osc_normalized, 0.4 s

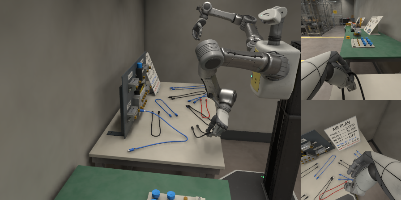R 464 -498 465, -13 74 -66, 60 -47 -64, 24, tips 15 30 134, 25 71 135, 6 70 135, -11 71 131. L 389 378 110, 53 15 -83, 27 -96 0, 0, tips 19 -47 122, 20 -56 124, 7 -49 68, -11 -47 60. Base. Camera 471 1555 759, 16 -91 -37, -99 -17 0

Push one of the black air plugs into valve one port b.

[0.000, 0.000, 0.000, 0.000, 0.000, 0.000, 0.54, 0.000, 0.000, 0.000, 0.000, 0.000, 0.000, 0.000, 0.000, 0.000, 0.000, 0.000, 0.000, -0.008, 0.160, -0.319, 0.002, -0.007, -0.149, 1.00, 0.000, 0.000, 0.000, 0.000, 0.000, 0.000, 0.000, 0.000, 0.000, 0.000, 0.000, 0.000, 0.000, 0.000, 0.000]
